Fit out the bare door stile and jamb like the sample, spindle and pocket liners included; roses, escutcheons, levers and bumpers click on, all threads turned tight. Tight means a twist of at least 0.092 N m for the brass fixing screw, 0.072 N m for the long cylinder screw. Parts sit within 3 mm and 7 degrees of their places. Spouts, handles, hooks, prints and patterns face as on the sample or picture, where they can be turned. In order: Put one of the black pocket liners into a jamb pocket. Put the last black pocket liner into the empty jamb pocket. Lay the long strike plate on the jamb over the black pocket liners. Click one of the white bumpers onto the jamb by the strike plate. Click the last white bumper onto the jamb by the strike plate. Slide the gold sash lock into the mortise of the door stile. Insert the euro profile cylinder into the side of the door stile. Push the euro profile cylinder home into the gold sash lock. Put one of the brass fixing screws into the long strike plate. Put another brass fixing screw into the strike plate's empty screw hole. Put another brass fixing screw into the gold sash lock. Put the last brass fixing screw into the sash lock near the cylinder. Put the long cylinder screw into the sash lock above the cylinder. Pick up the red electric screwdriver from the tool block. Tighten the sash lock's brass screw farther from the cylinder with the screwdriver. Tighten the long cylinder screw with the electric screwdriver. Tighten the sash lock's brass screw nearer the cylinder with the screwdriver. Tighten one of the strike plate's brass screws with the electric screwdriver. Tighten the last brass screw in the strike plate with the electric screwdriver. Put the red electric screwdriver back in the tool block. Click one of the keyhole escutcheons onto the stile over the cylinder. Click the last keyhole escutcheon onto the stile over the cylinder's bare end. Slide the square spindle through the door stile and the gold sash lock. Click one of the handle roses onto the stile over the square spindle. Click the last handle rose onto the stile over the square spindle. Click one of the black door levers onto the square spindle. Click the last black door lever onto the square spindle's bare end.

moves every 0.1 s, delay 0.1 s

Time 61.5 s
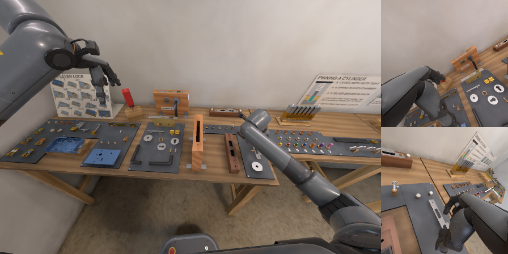C545 R588636361491599495588510546021t518520608i526572609m506544575r487540567e605600269 L431556352500600499507499400096t517513622i529394623m506393625r482393621e382555269

R507504500498518501500
R508503500498518501500
R508503499498519501500
R507504499498519501500e492501509
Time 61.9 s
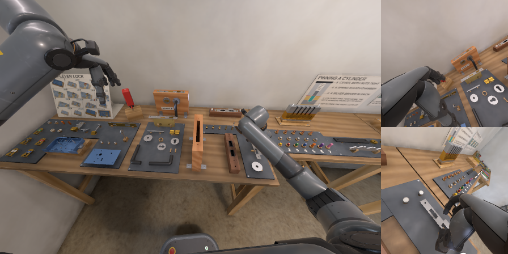C545 R592638361487599495598513516021t518520608i526572609m506544575r487540567e600602274 L431556352500600499507499400096t517513622i529394623m506393625r482393621e382555269

R507504500499518501500e495498510
R507504500499518501500e507487511
R507503500498517501500e515479511
R508502499498515501500e514478510
